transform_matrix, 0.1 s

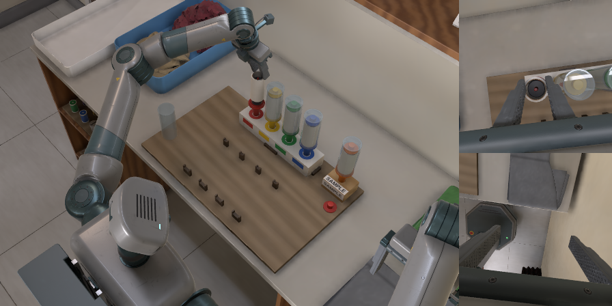R 379 -468 478, 0 0 -100, 0 -100 0, 128. L 760 310 271, 34 0 -94, 1 -100 1, 37. Base. Camera -145 -535 1461, 41 45 -80, 74 -67 0
right matrix: 1.000 0.001 -0.003 0.379 0.001 -1.000 0.003 -0.468 -0.003 -0.003 -1.000 0.478; gripper: 0.128
left matrix: 0.940 0.007 0.342 0.760 0.008 -1.000 -0.003 0.310 0.342 0.005 -0.940 0.271; gripper: 0.037
base: 0.000 0.000 0.000

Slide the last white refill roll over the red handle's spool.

right matrix: 1.000 0.000 -0.003 0.379 0.000 -1.000 0.002 -0.468 -0.003 -0.002 -1.000 0.478
left matrix: 0.941 0.007 0.339 0.759 0.009 -1.000 -0.004 0.311 0.339 0.006 -0.941 0.247
